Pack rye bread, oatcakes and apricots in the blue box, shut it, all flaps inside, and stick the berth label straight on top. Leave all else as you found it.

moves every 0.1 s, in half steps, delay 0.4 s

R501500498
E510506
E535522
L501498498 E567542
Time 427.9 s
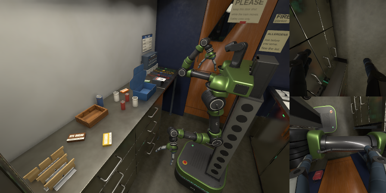C531 R648601553500600500417500556126t500425646i512574647m488574647e605623586 L545749420453588490574533442126t500575645i512426647m488426647e643707434

E591557
E596560
E578548
hold
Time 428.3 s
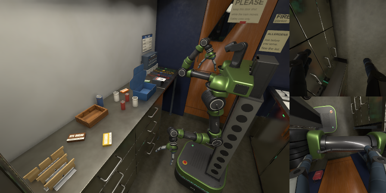C531 R647601553500600500417500556126t500425646i512574647m488574647e605623586 L545749420453588490574533442126t500575645i512426647m488426647e643707434

hold
hold
hold
hold
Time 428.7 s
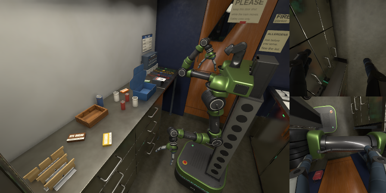C531 R647601553500600500417500556126t500425646i512574647m488574647e605623586 L545748420453588490574533442126t500575645i512426647m488426647e643707434

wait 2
R504498498
R504492498e500494500 L502494499e500494500
R502484499e500486500 L502486499e500486500
R502476499e500478500 L502476499e500476500
R502468499e500470500 L502466499e500466500
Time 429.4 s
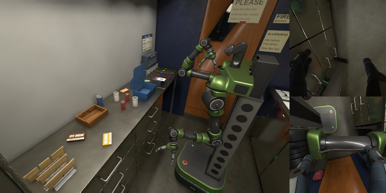C531 R647601553500600500417500556126t500425646i512574647m488574647e605623586 L545748420453588490574533442126t500575645i512426647m488426647e643707434

R502458499e500460500 L500458500e500458500
R502448499e500450500 L500448500e500450500
R502440499e500442500 L500442500e497446499
R504434498e500434500 L502434499e497444499
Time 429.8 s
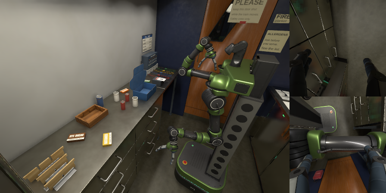C531 R648599553500600500417500556126t500425646i512574647m488574647e605621586 L545746420453588490574533442126t500575645i512426647m488426647e643705434

R504436498e500436500 L502434499e497444499
R502438499e500440500 L502436499e498444501
R502442499e499444498 L502442499e498444501
R502440499e499442498 L500442500e498446501
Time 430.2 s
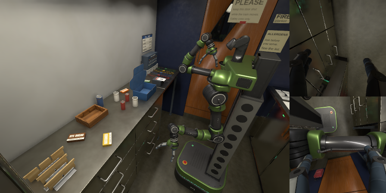C531 R648590553500600500417500556126t500425646i512574647m488574647e605613586 L545737420453588490574533442126t500575645i512426647m488426647e643697434

R501444497e499446498 L500446500e500446500
R501444497e500446500 L500444500e500446500
R502444499e500446500 L502444499e500446500
R504446498e500448500 L502446499e500446500
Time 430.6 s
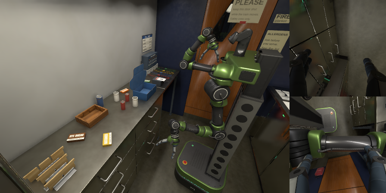C531 R648580553500600500417500556126t500425646i512574647m488574647e605603586 L545727420453588490574533442126t500575645i512426647m488426647e643688434

R504448498e500450500 L502448499e500446500
R504446498e500448500 L502446499e500446500
R502446499e500448500 L502446499e500446500
R502446499e500448500 L502446499e500446500
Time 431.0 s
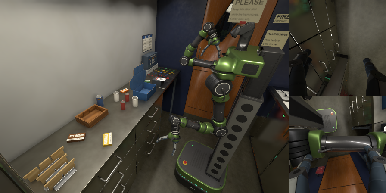C531 R647570553500600500417500556126t500425646i512574647m488574647e605593586 L545718420453588490574533442126t500575645i512426647m488426647e643679434

R502444499e500446500 L502444499e498446501
R502446499e500446500 L501444497e498446501
R502446499e499448498 L499446498e498446501
R503444496e499446498 L499444498e498446501
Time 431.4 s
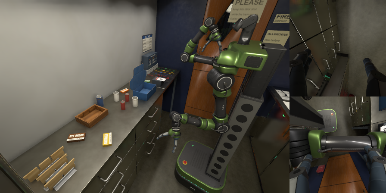C531 R648561553500600500417500556126t500425646i512574647m488574647e605584586 L545709420453588490574533442126t500575645i512426647m488426647e643670434

R503446496e499448498 L500446500e500446500
R503444496e500446500 L502444499e500446500
R502446499e500450500 L502446499e500446500
R502446499e500448500 L502446499e500446500
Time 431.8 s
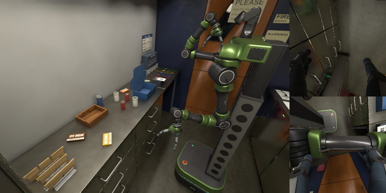C531 R648552553500600500417500556126t500425646i512574647m488574647e605575586 L545700420453588490574533442126t500575645i512426647m488426647e643661434

R502444499e500448500 L502444499e500446500
R504446498e500446500 L502444499e500446500
R504446498e500448500 L502446499e500446500
R504446498e500446500 L502446499e500446500
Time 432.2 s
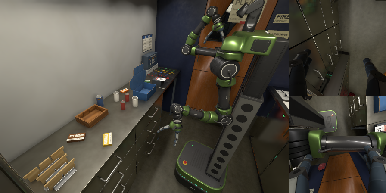C531 R648543553500600500417500556126t500425646i512574647m488574647e605566586 L545691420453588490574533442126t500575645i512426647m488426647e643652434

R502444499e500446500 L502446499e500446500
R502444499e500448500 L502444499e500446500
R502444499e500448500 L502444499e500446500
R504446498e500448500 L502444499e498446501
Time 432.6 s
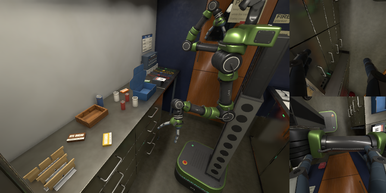C531 R648534553500600500417500556126t500425646i512574647m488574647e605557586 L545682420453588490574533442126t500575645i512426647m488426647e643643434

R504446498e500448500 L502446499e497446499
R504448498e500450500 L502448499e500446500
R502454499e499458498 L502456499e500446500
R501464497e499466498 L502464499e500452500
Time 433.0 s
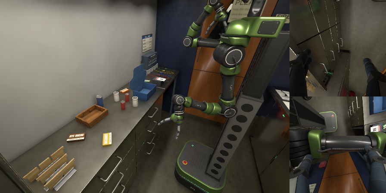C531 R648525553500600500417500556126t500425646i512574647m488574647e605548586 L545672420453588490574533442126t500575645i512426647m488426647e643633434

R501474497e499476498 L502474499e500464500
R502482499 L502482499e500480500
R504490498
hold
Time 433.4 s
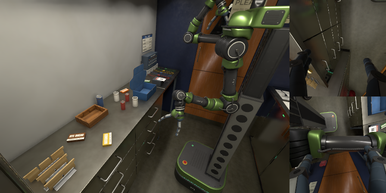C531 R648517553500600500417500556126t500425646i512574647m488574647e605539586 L545664420453588490574533442126t500575645i512426647m488426647e643624434

hold
hold
hold
B502503503
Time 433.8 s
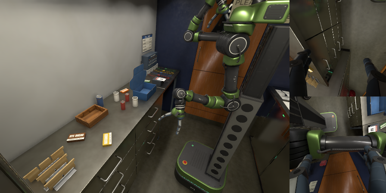C531 R648514553500600500417500556126t500425646i512574647m488574647e605536586 L545662420453588490574533442126t500575645i512426647m488426647e643620434

B506509509
B512518516
B517526523
B522533530
B526540537
B530546542
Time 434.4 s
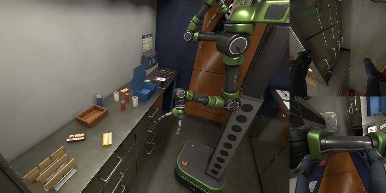C531 R646514553500600500417500555126t500425646i512574647m488574647e602536585 L545661419453588490575533443126t500575645i512426647m488426647e642620433

B532551547
B534555551
B536559554
R502498493 B538561556
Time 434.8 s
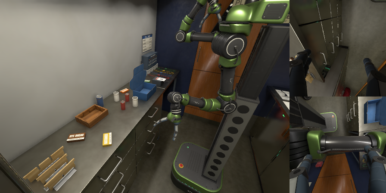C531 R625514545500600500412500548126t500425646i512574647m488574647e579536573 L535662403454588486579533449126t500575645i512426647m488426647e631620426

B539563557
B539563558
B539563557
B538561555
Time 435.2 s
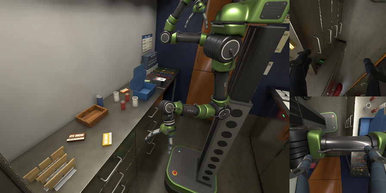C531 R591514528500600500407500536126t500425646i512574647m488574647e542536549 L522661375457588479586533461126t500575645i512426647m488426647e614620411

B536558553
B533553550
B531549545
B528543540
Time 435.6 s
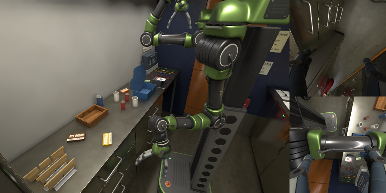C531 R554514501500600500402500520126t500425646i512574647m488574647e503536515 L511662339461588473591533475126t500575645i512426647m488426647e597620390

B524537534
B519530528
B515523521
L503496504 B510515514
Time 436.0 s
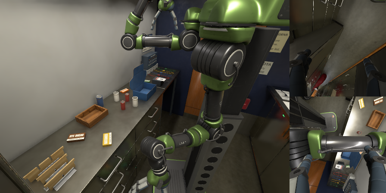C531 R527514473500600500400500506126t500425646i512574647m488574647e474536480 L508662307465588468594533489126t500575645i512426647m488426647e585620370

B505507507
hold
hold
hold
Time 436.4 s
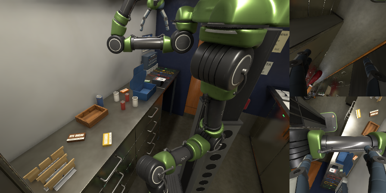C531 R513514455500600500400500497126t500425646i512574647m488574647e459536458 L507662288468588465594533497126t500575645i512426647m488426647e579620358

hold
hold
hold
hold
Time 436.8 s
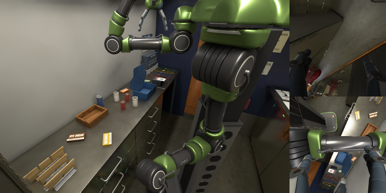C531 R512514454500600500400500496126t500425646i512574647m488574647e457536455 L508661286468588464594533498126t500575645i512426647m488426647e579620356

hold
hold
hold
hold
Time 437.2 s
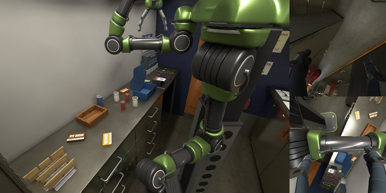C531 R511514454500600500400500496126t500425646i512574647m488574647e457536455 L508662286468588464594533498126t500575645i512426647m488426647e578620356

hold
R500506502492510497500t500506500i500495500m500495500 L480504513503496508500t500493500i500507500m500507500
R497512508481524491500t500510500 L455508530508494517500t500488500i500512500m500512500
R489524517466542483500t500504500 L425510560514488528500t500488500i500512500m500512500
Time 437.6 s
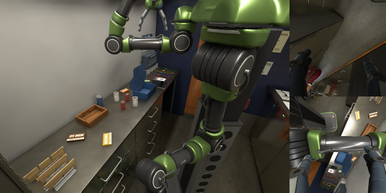C531 R511514454500600500400500496126t500425646i512574647m488574647e457536455 L508662286468588464594533498126t500575645i512426647m488426647e578620356

R478534525451558479500t500504500i500496500m500496500 L405510585519482537500t500489500i500511500m500511500
R461546531435572476500i500496500m500496500 L395506606527478538500t500489500i500511500m500511500
R444556536422580478500t500501500i500501500m500501500 L394502618531474537500t500489500i500511500m500511500
R431562544416586484500t500508501i500495501m500495501 L399496625535472534500t500489500i500511500m500511500
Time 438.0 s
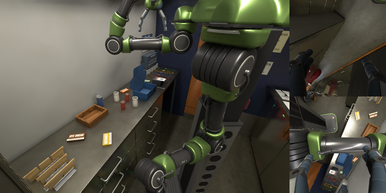C531 R511515453502600497400502500122t500430646i512570647m488570647e458538460 L505662288466587465593537500119t500569646i512433647m488433647e579620355

R422568551413588489500t500501500i500498500m500498500 L402494629538470528500t500497500i500502500m500502500
R418574561414588493500t500507501i500494501m500494501 L406488630541468522500t500487500i500510500m500510500
R415580568413590497500t500497499i500500499m500500499 L406486632542466516500t500500499i500501500m500501500
R412588576415592498500t500505500i500497500m500497500 L404482631543464510500t500488499i500510500m500510500
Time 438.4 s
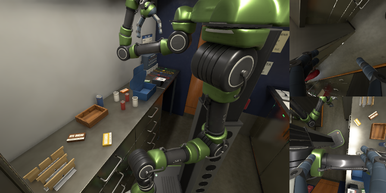C531 R505522457508592462408521533115t500434646i512566647m488566647e471558491 L488664303452583471583554516091t500555646i512446647m488446647e579621349

R411596582415592498500t500496499i500502499m500502499 L402482631542462504500t500502500i500500499m500500499
R413606584418592496500 L402478631540462500500i500499500m500499500
R415610584418590492500 L400478629539462496500i500497500m500497500
R415612583419588488500 L398480629537460493500
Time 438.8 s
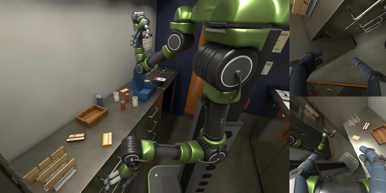C531 R491533466483562424434550556106t500439647i512562648m488562648e503590503 L471662325445581478570558542073t500545646i512455647m488455647e573622342

R413612582419586486500 L397482626536458491500
R409610582421582484500 L393486626534456489500
R407606583422578480500 L389490621532454489500
R409604586424574479500 L382496616530452490500
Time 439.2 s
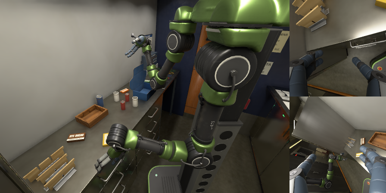C531 R475549480442524423465578551111t500436646i512563647m488563647e530615485 L455659347449585485557547568074t500546646i512455647m488455647e558624340

R408602588425570477500 L375502609528448490500
R412602590427568475500 L370508602527446492500
R416604591427564473500 L365512595527446494500
R422606592429564473500 L366514589525446496500
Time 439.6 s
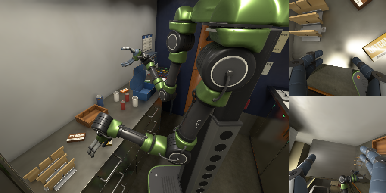C531 R459567495412501453490597520112t500435646i512564647m488564647e546623460 L438657368458590489539529587074t500547646i512455647m488455647e537622343

R428604590433562474500 L373512582523448497500
R442592578441554477500 L402506564516458500500
R456576564450546481500 L433502543512470502500
R468564554458540484500 L457500528508480503500
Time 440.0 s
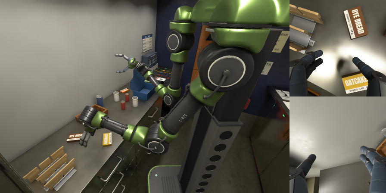C531 R444584512401503490505598479112t500435646i512564647m488564647e552624449 L417659386466594492512513598075t500547646i512455647m488455647e516614351

R474566555458544484500 L471498516506488503500
R478582569451556479500 L482498510504492503500
R481602586441568473500
R492620594434578468500
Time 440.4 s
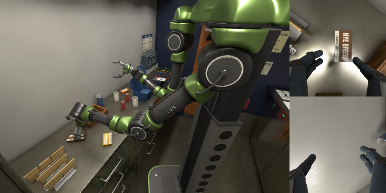C531 R434602527403518518505583445112t500435646i512564647m488564647e551624450 L399661398470595493487503599075t500547646i512455647m488455647e500604358

R505628592428584465500
R516630583425588463500
R527626575421588462500
R538624570419588460500
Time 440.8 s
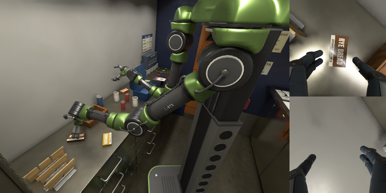C531 R430616539415536538494565424112t500435646i512564647m488564647e545624455 L395661401470595494481501598075t500547646i512455647m488455647e497601360

R547614564419582462500
R555598555420572464500
R556576545429560471500
R552552532444544480500
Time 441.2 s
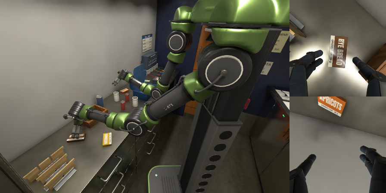C531 R432639555447569549463534413112t500435646i512564647m488564647e527619466 L395661401470595494481501598075t500547646i512455647m488455647e497601360

R541532520462530486500
R527514508479516493500
R514504502
hold
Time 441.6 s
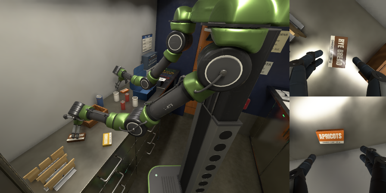C531 R440657564481595527432507427112t500435646i512564647m488564647e508606484 L395661401470595494481501598075t500547646i512455647m488455647e497601359

hold
L502498498
hold
hold
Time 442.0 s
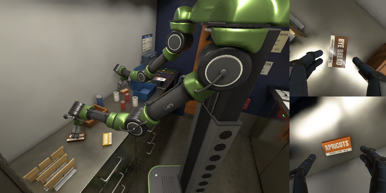C531 R445662567490599512423500436112t500435646i512564647m488564647e503599492 L395661401470595494481501598075t500547646i512455647m488455647e497601359

R503496496
R505494495 L505496497
hold
hold
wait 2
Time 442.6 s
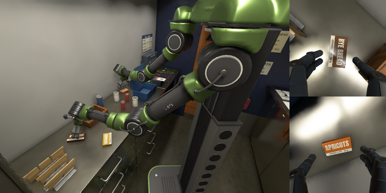C531 R445662567490599512423500436112t500435646i512564647m488564647e503599492 L395661401470595494481501598075t500547646i512455647m488455647e497601359

R502518498 L502520498
R502540500t500504500i500496500m500496500 L500540498t500497500i500504500m500504500
R504556501i500495500m500495500 L500556498t500496500i500505500m500505500
R504554501t500504500m500495500 L498554498t500496500
R504538499t500504500i500495500m500495500 L500540498t500496500i500505500m500505500
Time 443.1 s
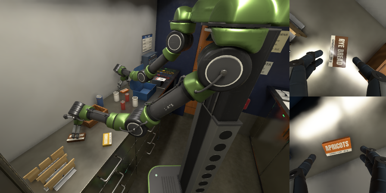C531 R446662567490599512423500436112t500435646i512564647m488564647e503599492 L395661401470595494481501598075t500547646i512455647m488455647e498601359

Rt500504500i500495500m500495500 Lt500495500i500505500m500505500
Rt500504500i500495500m500495500 Lt500495500i500505500m500505500
Rt500504500i500495500m500495500 Lt500495500i500505500m500505500
Rt500504500i500495500m500495500 Lt500495500i500505500m500505500
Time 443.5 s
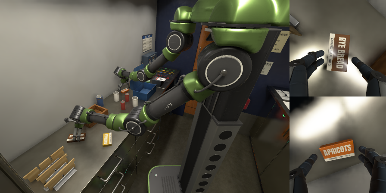C531 R446670567490599512423500436104t500439646i512560647m488560647e502598493 L395669401470595494481501598067t500543646i512459647m488459647e496600360

R502498498t500504500i500495500m500495500 L502498498t500495500i500505500m500505500
Rt500501500i500495500m500499500 Lt500498499i500501499m500501499
Rt500499500i500495500 Lt500495499i500504499m500504499
Ri500495500 Lt500491498i500507499m500507499
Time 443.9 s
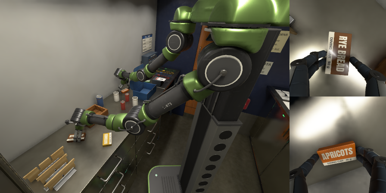C531 R446672567490599512423500436094t500443646i512554647m488554647e502597493 L394671401470595494481501598057t500538646i512464647m488464647e495599360

Rt500503500i500499500m500498500 Lt500490498i500508499m500508499
R499488490500508502500t500508500i500497500m500495500 L513488496502502498500t500489498i500508499m500509499
R491472476501518508500t500512500i500494500m500492500 L529472492501504494500i500508499
R480448455503534519500t500512500i500493500m500491500 L558450488501506492500
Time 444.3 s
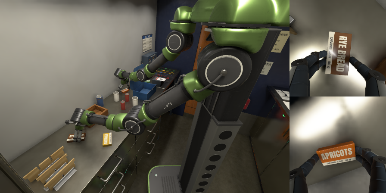C531 R446672567490599512423500436089t500445646i512549646m488553646e502597494 L394672401470595494481501598055t500537646i512465647m488465647e495599360

R469424433506548531500t500512500i500490500m500490500 L592434481499508492500
R462406412508558544500m500489500 L619426475501508494500
R458394399510562554500 L638428470499508496500
R464390390511562564500 L646434469500508500500
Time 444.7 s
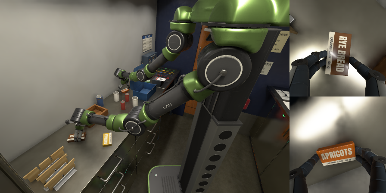C531 R445671566489599512421499439087t500446645i512549646m488552646e502597493 L396670401471595494482500598052t500535645i512466647m488466647e497600359

R469392382509560574500 L650442468500508502500
R484402374504560579500 L648444467499508504500
R501414367494560582500 L646446467499508504500
R521434358482560578500 L630450471499508504500
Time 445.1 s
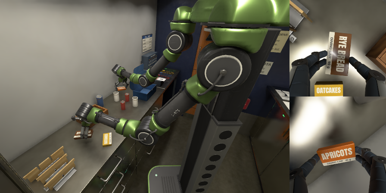C531 R439658554473594522408482465085t500447645i512548647m488551646e507606483 L412659397474596496486501599052t500535645i512467647m488466647e512612355

R538456352469560570500 L605460475501508504500
R552478350457560560500 L569472482501508504500
R561496349446558549500 L538484491
R564508352438558537500 L515494496500502500500
